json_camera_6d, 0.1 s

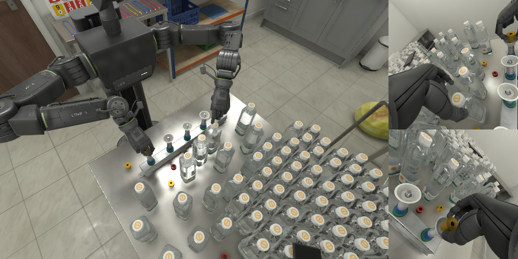R -182 75 737, -3 57 82, 70 60 -39, 24, tips 12 19 105, 21 55 105, 4 55 105, -9 36 47, -19 36 42. L 69 -57 740, -16 56 81, 3 -82 57, 36, tips 13 -6 104, 12 -73 105, 5 -37 63, -8 -34 55, -18 -32 50. Base. Camera 823, 3 -57 -82
{"right": {"position": [-0.182, 0.075, 0.737], "rotation": [0.712, -0.564, 0.418, 0.701, 0.597, -0.389], "gripper": 0.024, "thumb": [0.012, 0.019, 0.105], "index": [0.021, 0.055, 0.105], "middle": [0.004, 0.055, 0.105], "ring": [-0.009, 0.036, 0.047], "little": [-0.019, 0.036, 0.042]}, "left": {"position": [0.069, -0.057, 0.740], "rotation": [-0.986, -0.120, -0.117, 0.032, -0.820, 0.572], "gripper": 0.036, "thumb": [0.013, -0.006, 0.104], "index": [0.012, -0.073, 0.105], "middle": [0.005, -0.037, 0.063], "ring": [-0.008, -0.034, 0.055], "little": [-0.018, -0.032, 0.050]}, "base": [0.000, 0.000, 0.000]}

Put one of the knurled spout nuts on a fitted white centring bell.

{"right": {"position": [-0.189, 0.071, 0.726], "rotation": [0.688, -0.595, 0.415, 0.726, 0.580, -0.370], "gripper": 0.033, "thumb": [0.012, 0.013, 0.105], "index": [0.021, 0.062, 0.105], "middle": [0.004, 0.064, 0.105], "ring": [-0.009, 0.036, 0.048], "little": [-0.019, 0.036, 0.043]}, "left": {"position": [0.070, -0.057, 0.740], "rotation": [-0.986, -0.120, -0.117, 0.032, -0.820, 0.571], "gripper": 0.037, "thumb": [0.013, -0.005, 0.105], "index": [0.012, -0.073, 0.105], "middle": [0.005, -0.037, 0.063], "ring": [-0.009, -0.034, 0.056], "little": [-0.017, -0.032, 0.049]}, "base": [0.000, 0.000, 0.000]}
